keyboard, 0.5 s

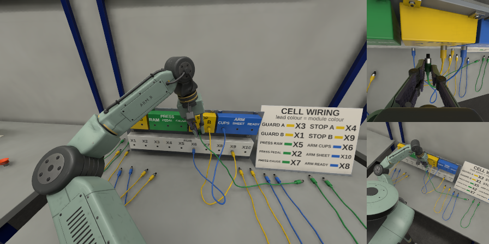R 63 258 424, 31 94 18, 95 -29 -10, 14. Base. Camera 481, 0 46 89, 100 0 0

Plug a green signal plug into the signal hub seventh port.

> d17 f87 w6 k1 l10 x14
